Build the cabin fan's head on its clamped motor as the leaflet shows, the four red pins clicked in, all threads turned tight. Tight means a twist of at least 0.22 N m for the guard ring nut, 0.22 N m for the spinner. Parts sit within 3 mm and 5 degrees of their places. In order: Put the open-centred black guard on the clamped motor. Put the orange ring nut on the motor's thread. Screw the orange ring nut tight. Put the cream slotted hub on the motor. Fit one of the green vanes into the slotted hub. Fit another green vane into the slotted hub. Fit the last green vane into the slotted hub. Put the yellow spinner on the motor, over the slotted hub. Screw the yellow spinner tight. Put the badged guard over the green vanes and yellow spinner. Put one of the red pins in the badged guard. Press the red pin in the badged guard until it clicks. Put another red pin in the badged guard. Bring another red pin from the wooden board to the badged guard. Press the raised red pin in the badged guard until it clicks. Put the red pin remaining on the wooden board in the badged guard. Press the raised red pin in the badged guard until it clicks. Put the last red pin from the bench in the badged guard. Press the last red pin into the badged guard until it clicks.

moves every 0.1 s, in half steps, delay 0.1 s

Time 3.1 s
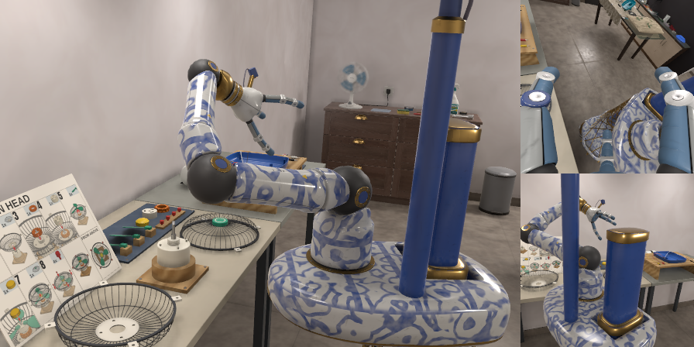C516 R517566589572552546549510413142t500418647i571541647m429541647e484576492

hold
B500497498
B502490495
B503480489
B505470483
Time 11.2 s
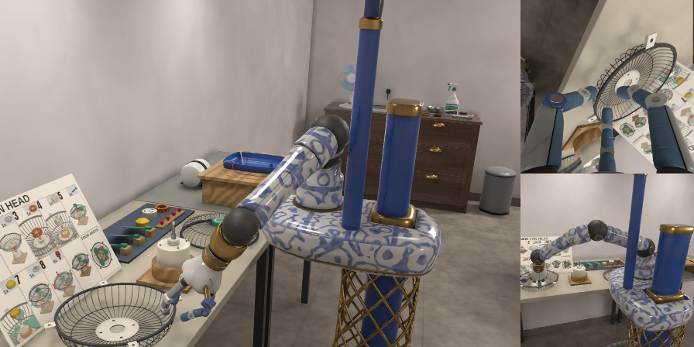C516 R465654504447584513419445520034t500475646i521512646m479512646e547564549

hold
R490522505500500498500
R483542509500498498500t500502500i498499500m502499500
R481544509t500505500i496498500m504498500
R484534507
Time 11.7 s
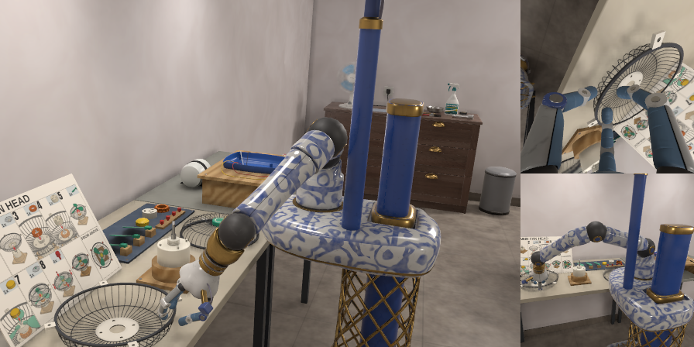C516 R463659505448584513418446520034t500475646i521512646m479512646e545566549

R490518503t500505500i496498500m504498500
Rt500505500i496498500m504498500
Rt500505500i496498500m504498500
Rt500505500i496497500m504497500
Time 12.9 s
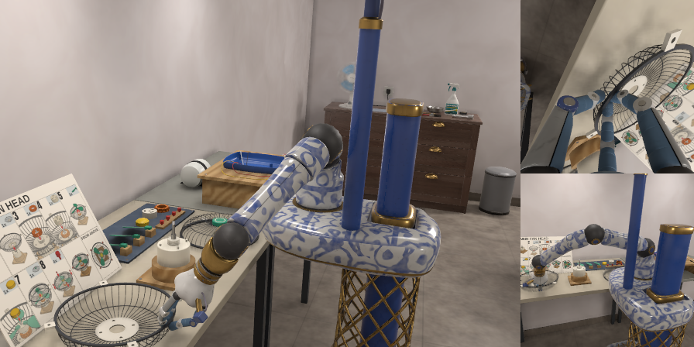C516 R461664506448584512418446520005t500487647i508505647m492505647e543569548

R500460500t500522487i476486480m525485479
R500440500t500534476i464479461m537479460
R500426500t500535471i462478454m539477453
R500436502t500534473i463478456m538478455
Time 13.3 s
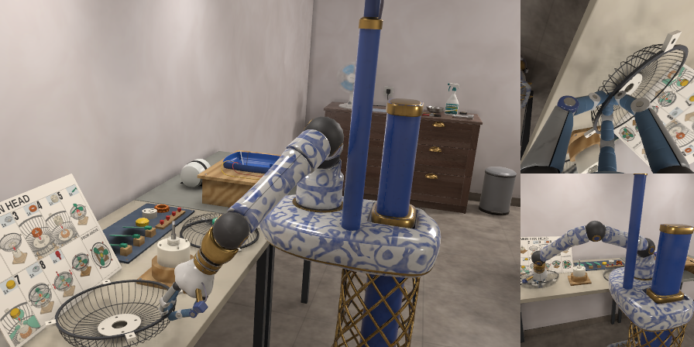C516 R461656506448584512418446520000t500491645i505503645m495503646e543564550

R502456500t500532474
R500478500
R500490500
hold
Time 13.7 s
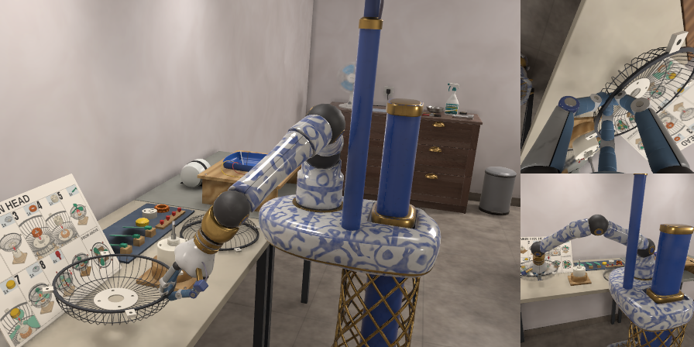C516 R461646506448585512418447520000t500493644i504503645m495503645e544558552

hold
R500500500
Re492496503
Re478488508
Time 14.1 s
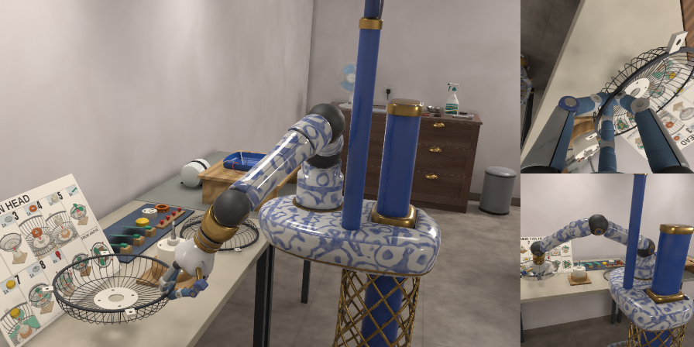C516 R461646506448585512418447520000t500493644i504503645m495504645e544558552

Re473484512
R500488502e473478516
R503464508e485466519
R505440520
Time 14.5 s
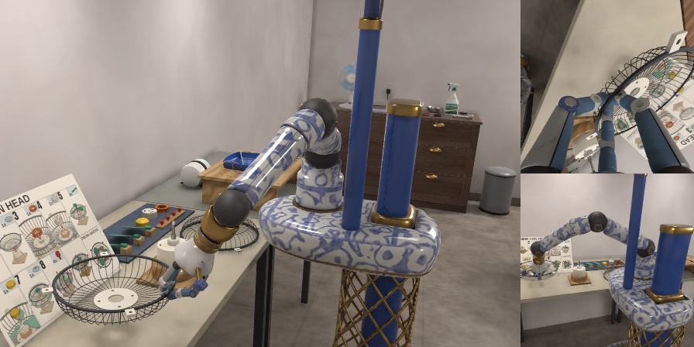C516 R461645506448584512418446520000t500493644i504503645m495504645e539554555

R513424539
R520420559
R523424575
R526434584502500500500
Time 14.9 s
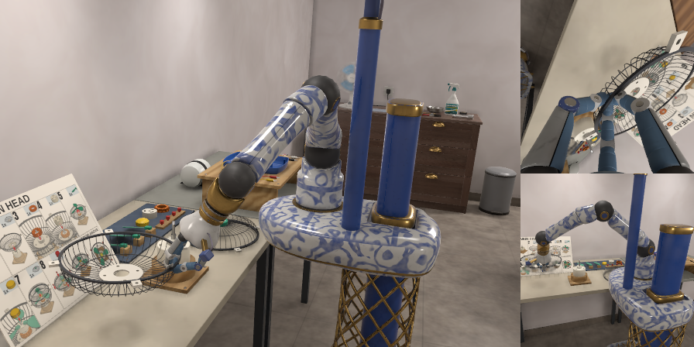C516 R463631514448584512418446519000t500493644i504503645m495504645e542540563

R528446590
R531456596e518430579
R531462600e502432592
R531466602504500500500e503442594
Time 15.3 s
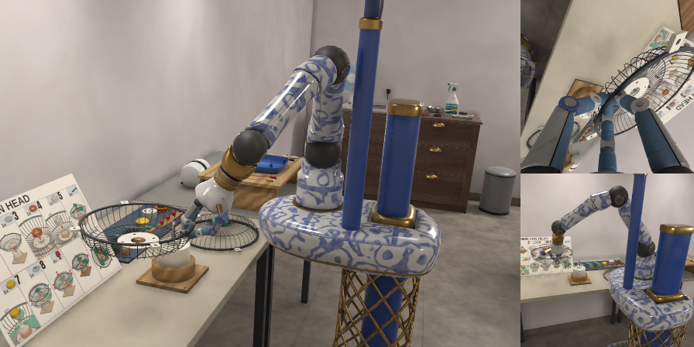C516 R470619533448585511418447519000t500493644i504503645m495504645e547524578

R531472602
R533478602
R533486604
R531494598
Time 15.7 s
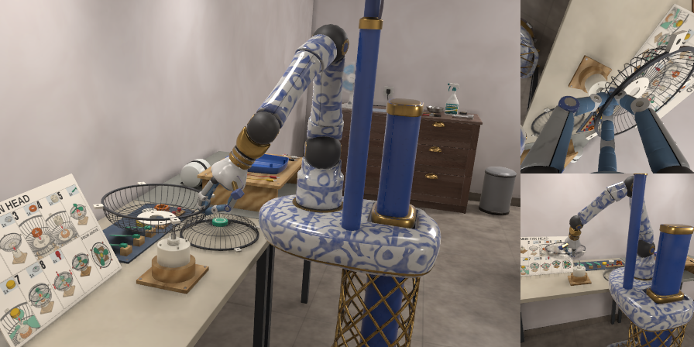C516 R476613554448585511417447518000t500493644i504503645m495504645e549512599

R526506582
R518514561502500500500
R510516533
R505514514
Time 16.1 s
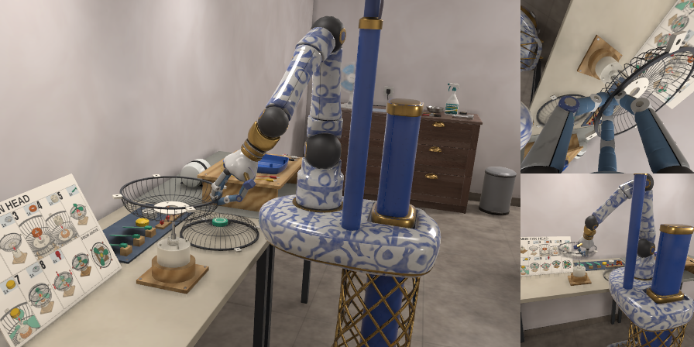C516 R482614572448585511417447517000t500493644i504503645m495504645e549508616

hold
R500504500
hold
hold
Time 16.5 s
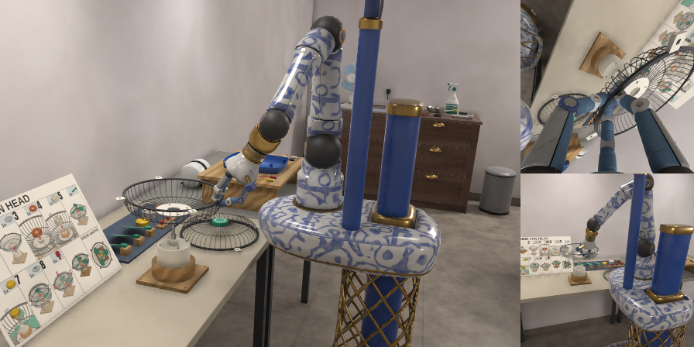C516 R483616573448585512417447517000t500493644i504503645m495504645e549508615

hold
R500518502500500500500
R498540504500498498500
R498556502
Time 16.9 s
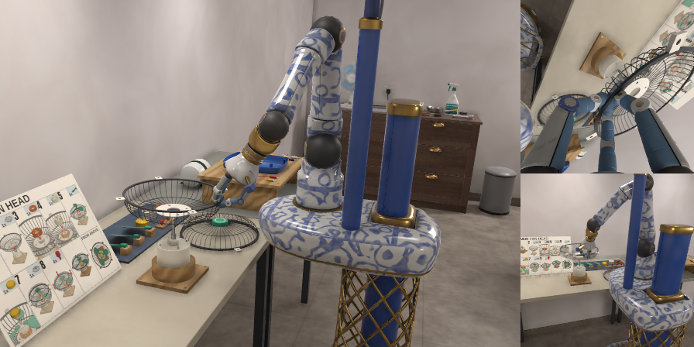C516 R483618573449585512417447517000t500493644i504503645m495504645e549508614

R498560500
R500554500
R502542500
R502526500
